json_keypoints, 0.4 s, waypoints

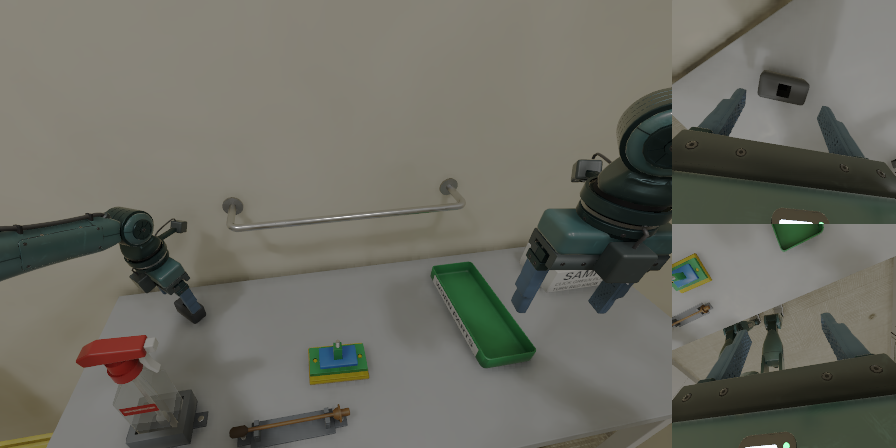R 370 -273 1099, 0 0 -100, -1 -100 0, 86. L 571 334 871, 11 -9 -99, -55 -84 1, 88. Base. Head 0 37. Camera 116 0 1403, 80 0 -60, 0 -100 0
{"right": {"points": [369.9, -272.7, 1218.9, 370.2, -219.9, 1099.0, 369.4, -325.5, 1098.9]}, "left": {"points": [558.5, 344.7, 989.7, 542.1, 289.2, 871.6, 600.8, 379.5, 870.1]}, "base": [0.0, 0.0, 0.000], "head": [-0.002, 0.640]}

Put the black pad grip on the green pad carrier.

{"right": {"points": [370.6, -271.7, 1218.3, 370.4, -219.0, 1098.2, 370.0, -324.6, 1098.3]}, "left": {"points": [570.4, 339.6, 946.6, 551.7, 285.5, 828.1, 612.8, 374.2, 827.0]}, "base": [0.3, 0.0, 0.000], "head": [0.000, 0.640]}
